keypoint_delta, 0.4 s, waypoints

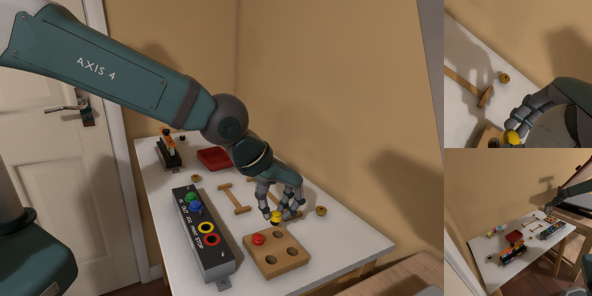R 108 325 387, 0 100 0, 97 0 25, 17, tips 15 31 124, 24 62 126, 6 63 125. Base. Camera 1263, 0 43 90, 100 0 0

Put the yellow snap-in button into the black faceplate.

R389478498513501502485501497t502513496i499493498m500494498 B500500500
